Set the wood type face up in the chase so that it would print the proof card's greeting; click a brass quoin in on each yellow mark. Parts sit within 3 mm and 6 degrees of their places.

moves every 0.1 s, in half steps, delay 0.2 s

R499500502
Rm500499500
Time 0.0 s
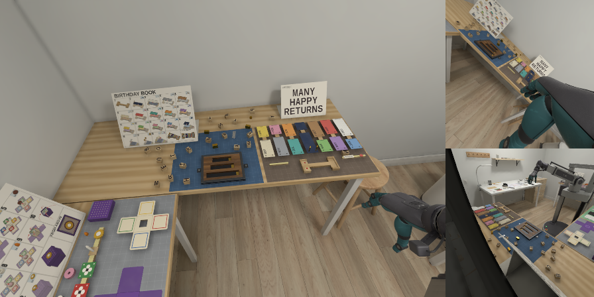C546 R583636311500600500483500598093t515490622i521603619m504605623r487605619l472601598e576593267

Ri498500500m500485501r500493502l500498501
Ri496500500m500461494r500464501l501481507
Ri495500500m501442477r501441485l504457503
Rm502447465r503437465l509439482
Rm502468470r505459461l509450468
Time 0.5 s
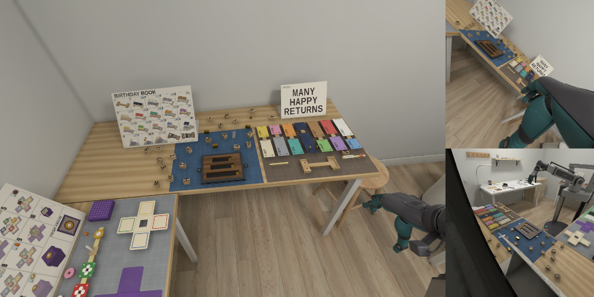C546 R583635311500600500483500598081t515490622i518603619m504569618r487573621l473583605e576593267

Ri499500500r503483470l507472469
Rm501497493r501497490
Rm500499497r500499497l502498494
R499496502r500499497l501499498
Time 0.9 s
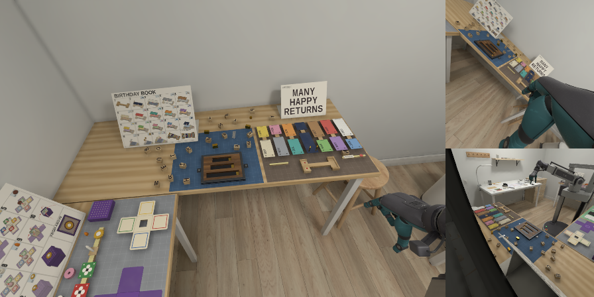C546 R583635311500600500483500598065t515490622i516603619m506537589r491532582l481534575e576593267

R499482502r500499496e500482500
R499464504l500500499e501466503
R499454504e499454502
R499454502e500454500
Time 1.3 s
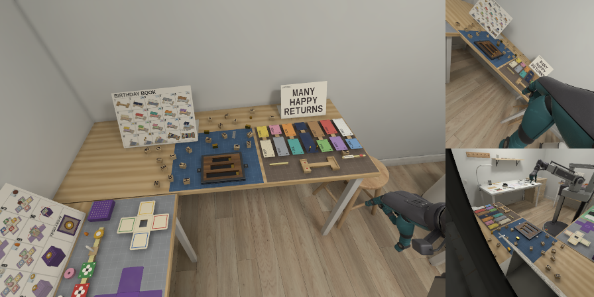C546 R584632311500600500483500598065t515490622i516603619m506537587r491532579l482532571e576591267

R499456502e500456500
R499462502e500462500
R499474502e500472500
hold
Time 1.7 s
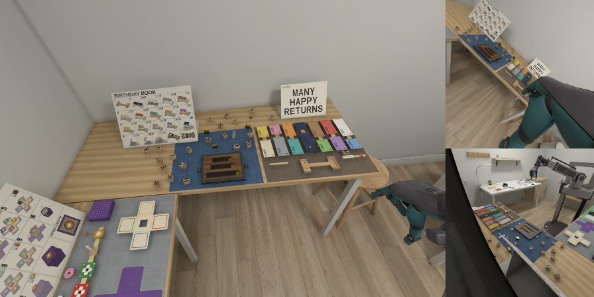C546 R584621312500600500483500598065t515490622i516603619m506537587r491532579l482532570e576579267

hold
hold
hold
hold
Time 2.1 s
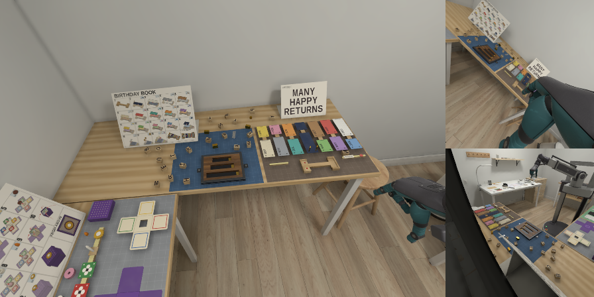C546 R584620311500600500483500598065t515490622i516603619m506536587r491532579l482532570e576577267

hold
B503497500
B509493500
B514488500
R500502506 B519484500
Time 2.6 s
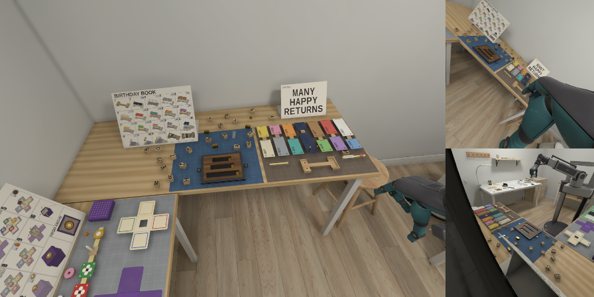C546 R584620313500600500483500598065t515490622i516603619m506536587r491532579l482532570e577577269

B525480500
B530475500
B534471499
B538468499
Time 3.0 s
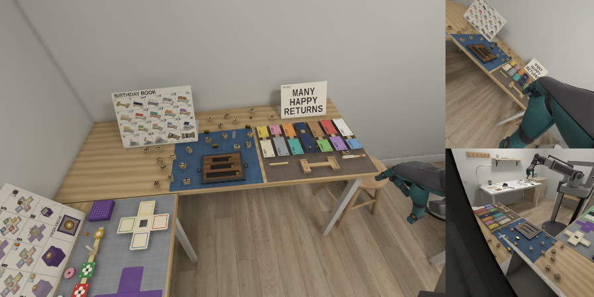C546 R590620323500600500483500598065t515490622i516603619m506536587r491532579l482532570e581577278

B542465500
B546462500
B549460500
B551458500
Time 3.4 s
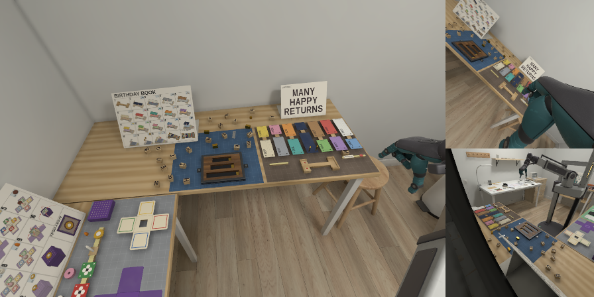C546 R602620343500600500483500599065t515490622i516603619m506536587r491532579l482532570e592577296

B552456499
B553455499
B554455500
B554455500
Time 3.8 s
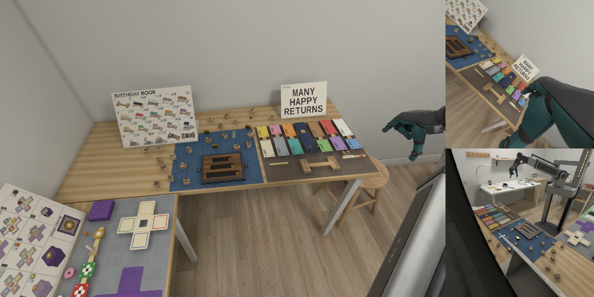C546 R619620373500600500483500599065t515490622i516603619m506536587r491532579l482532570e611577328

B554455500
B552457500
B551458499
B547460499
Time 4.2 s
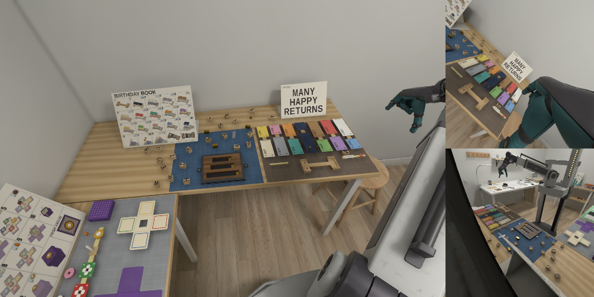C546 R632620396500600500483500599065t515490622i516603619m506536587r491532579l482532570e622577349

B545462500
B542465500
B538469500
B533473500
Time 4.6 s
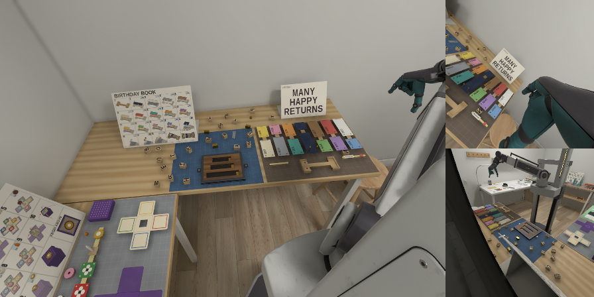C546 R648620422500600500483500599065t515490622i516603619m506536587r491532579l482532570e640577378

B529476500
B524480500
B518484500
B512489500
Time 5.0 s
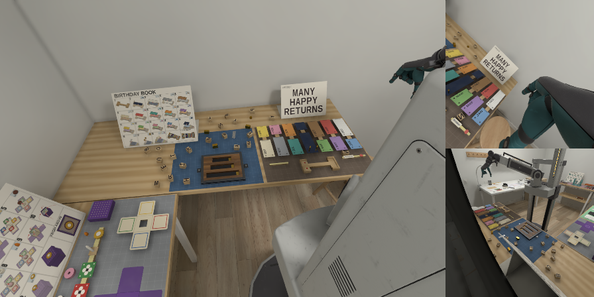C546 R656620437500600500483500599065t515490622i516603619m506536587r491532579l482532570e648577393

B508494500
hold
hold
hold
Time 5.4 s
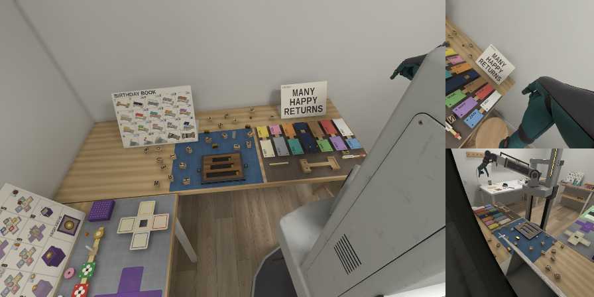C546 R658620442500600500483500599065t515490622i516603619m506536587r491532579l482532570e650577397

hold
hold
R489504507t500503500i500498501
R475510510500502500500t500506500i500495502
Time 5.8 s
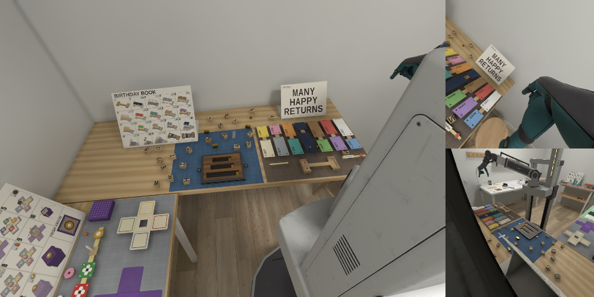C546 R658620441500600500483500599065t515490622i516603619m506536587r491532579l482532570e650577397

R455520520500504500500t500510500i499492502
R435530528500506500500t500511500i499490503
R413538535500508500500t500511500i499490502
R399544541500508500500t500511500i500492502
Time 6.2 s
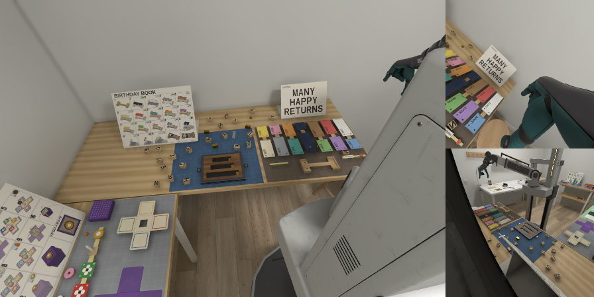C546 R649624445500600500486500599052t515499622i515596621m506536587r491532579l482532570e641581399

R393546545500508500500t500511500i500492501
R393546545500510500500i500491501
R393546545500510500500t500506500i500489501
R391548544500510500500t500504500
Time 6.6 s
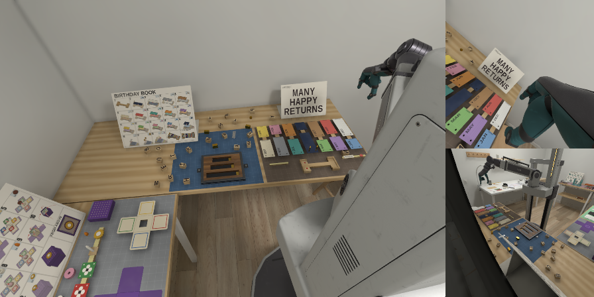C546 R626634454501600500493501600034t515512622i515585623m506536587r491532579l482532570e621589405

R394546543502508501500t500504500
R394546543502508501500t500505500i500501500
R394548543499510502500t500500499
R393546545499510502500t500501500
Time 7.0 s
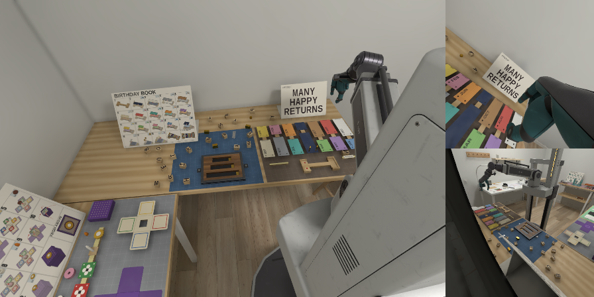C546 R605643462501600500499500600026t515516622i515577623m506536587r491532579l482532570e605596410

R393546545502508501500
R394548543502508501500t500501500i500506499
R394548543500510500500t500503500
R393546545500510500500t501508498i501494500m500499499r500499498l501500499
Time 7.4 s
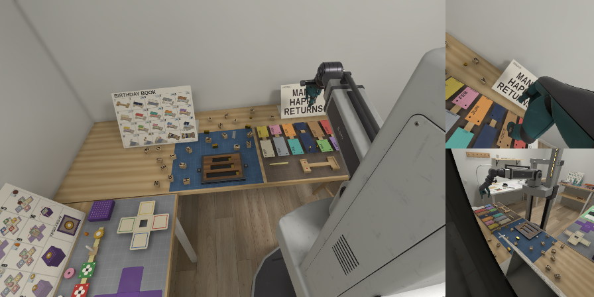C546 R578655473501600500507500600026t515518622i515580623m506536587r491532579l482532570e579606420

R393548545502510501500t500499500i500496500m501500500r500500499l501500500
R396548544501508503500t500500501i500493500m501500500
R396546544499508502500t500505499i500491499m500500499r500500499
R394546543500510500500t502522494i502476497m500499496r500499496l501499497
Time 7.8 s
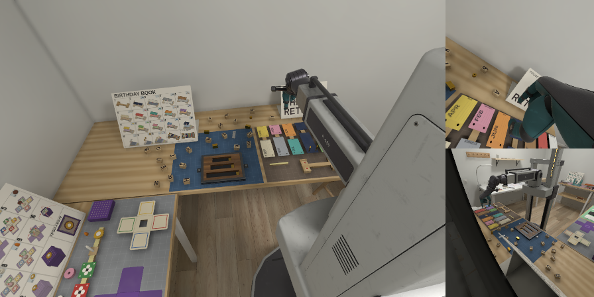C546 R557664482501600500514500599021t515521621i516578623m507536586r491531578l482532570e563613428

R394546543502510501500t500498500i500499500m499500500r500500499l500500501
R396548544502508501500t499493502i499506501
R396546544500508500500t499487503r500500502
R396548544499510502500
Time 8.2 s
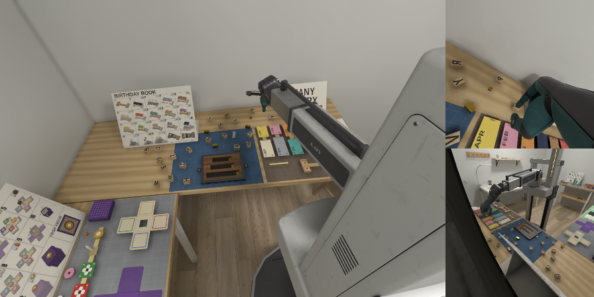C546 R530676492501600500522500598012t516525621i516570623m506536585r491531577l482532569e535624441

R398546543501510503500
R406544539502508501500r500500499
R421540532500506500500r500500499
R440534526499504502500
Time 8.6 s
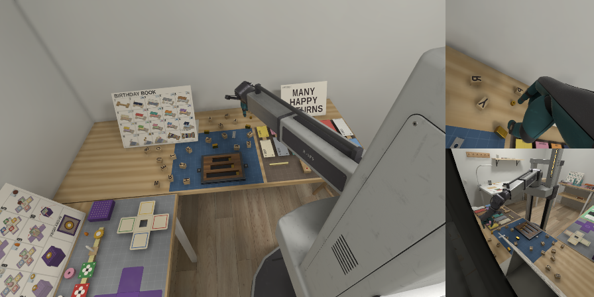C546 R509685500500600500528500596020t515520622i515575623m506536586r491531579l482532571e518631449

R465524515
R485514507502502501500
hold
hold
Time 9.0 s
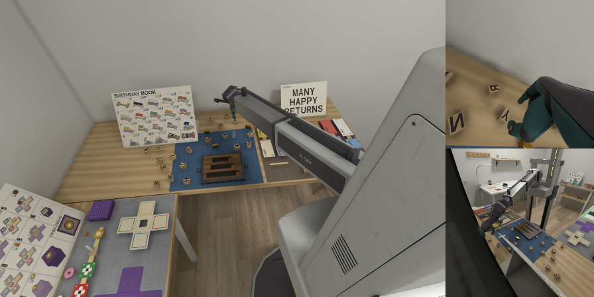C546 R497692505500600500532500595021t515520622i515575623m506536586r491531578l482532571e504638456

hold
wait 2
R503498503
hold
hold
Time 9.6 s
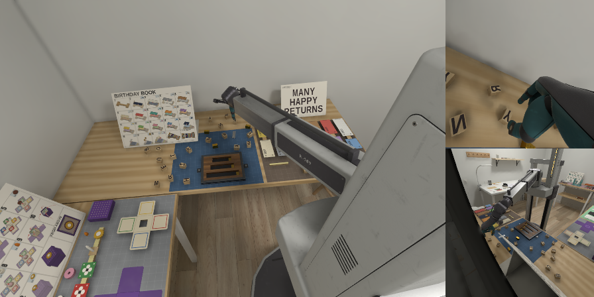C546 R497692505500600500532500595021t515520622i515575623m506536586r491531578l482532571e504638455

hold
R502504501
R502506501
R500508500
R499512502
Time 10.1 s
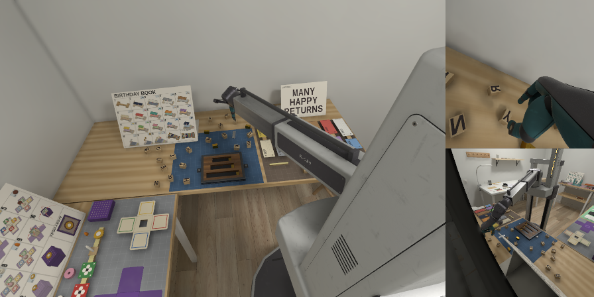C546 R497693505500600500532500595021t515520622i515575623m506536586r491531578l482532571e504639456

R499516502
R500518500500502500500
R502520501
R502522501t500502500i500493500
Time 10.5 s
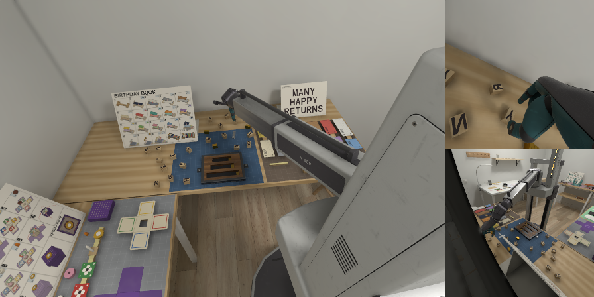C546 R497696505500600500532500595021t515520622i515575623m506536586r491531578l482532571e503641456

R502520501t500505500i500490499
R502518501
R502514501t500504500i501494499
R502510501t500504500i500499500
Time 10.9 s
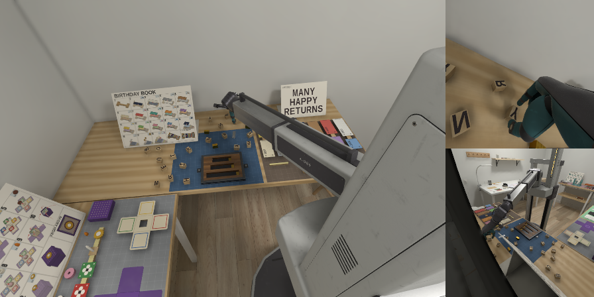C546 R497701505500600500532500595013t515524622i515566623m506536586r491531578l482532571e503646456

R502506501t500502499i500502500
Rt501509497i501495499m500499498r500499497l501500498
Rt501514496i502487497m501498496r500499496l501499496
Rt501515495i502483496r500499496l502499496
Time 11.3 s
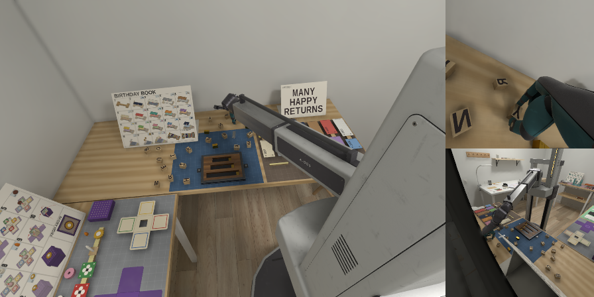C546 R497702505500600500532500595011t515526622i515567623m506536586r491531578l482532571e503647456

Rt501514496m500498496r500499496l502499496
Ri502484496m500498496r500499496l502500496
Rm500498496r500499496l501499496
Rm500499496r500499496l501499496
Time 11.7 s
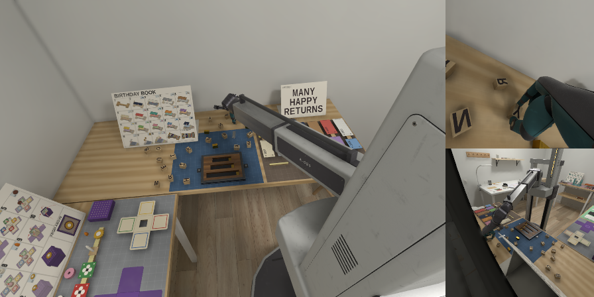C546 R497702505500600500532500595007t515527621i515565622m507534582r492530574l483531565e503647456

Rt501515495m500499496r500499496l501499496
R502494501m500499496r500499496
R502484501m500499496r500499496
R501472498499494502500t502515496m500499496r500499496l500501499
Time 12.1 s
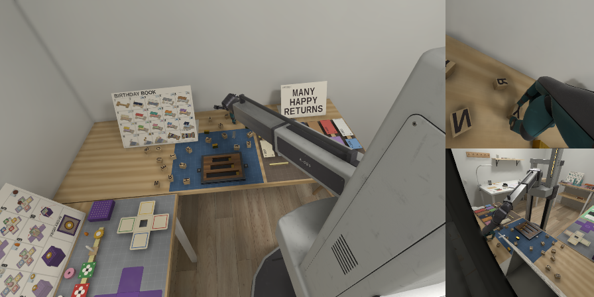C546 R497702505500600500532500595006t515527621i515565622m507533577r492529570l484530560e503647456

R499464491499488502500
R494460481500474500500m500500497r500500496l500501499
R488460468500456500500
R486466457500440500500
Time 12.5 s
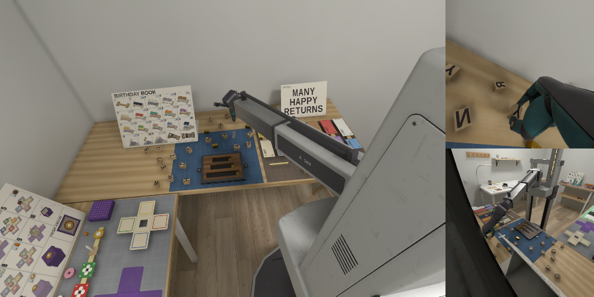C546 R496696504500600500526500597006t515527621i515565622m507532573r492528567l484530558e504642455

R482472449499428502500m500501498r500501497
R479476444499420502500
R480480442499418502500
R480486442499418502500
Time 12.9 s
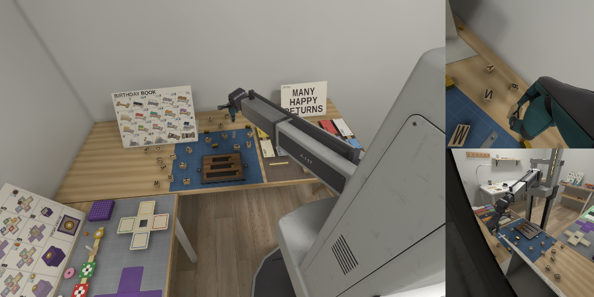C546 R491688492501600500470500595006t516527621i515565622m507533571r492529565l483531557e514634444

R480490442499418502500
R479494444499418504500
R480498442497418503500
R480500442497418501500
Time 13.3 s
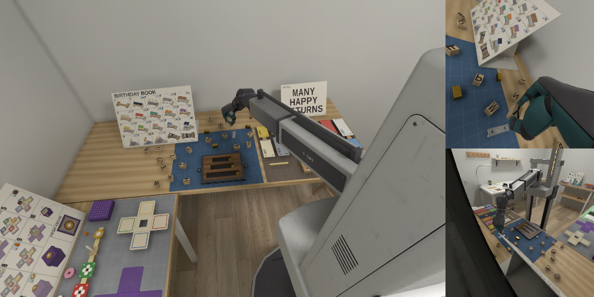C546 R487686479501600501420500560007t516527621i515565622m507533570r492529564l483531557e521632442

R478500441497418501500
R478500443497418503500
R479500444497418501500
R480500442497418501500
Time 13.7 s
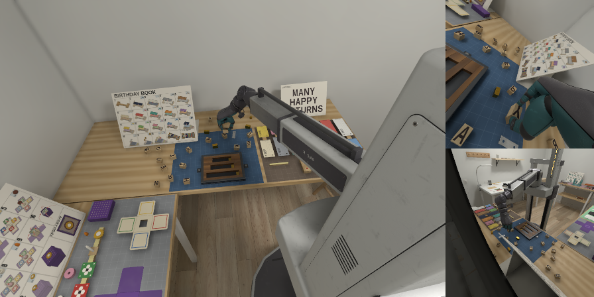C546 R482686465500600501400500501007t516527621i515565622m507533570r492529564l483531557e519632445

R478502441496418501500
R478504441496418499500
R478504441498418499500
R479508444498418499500
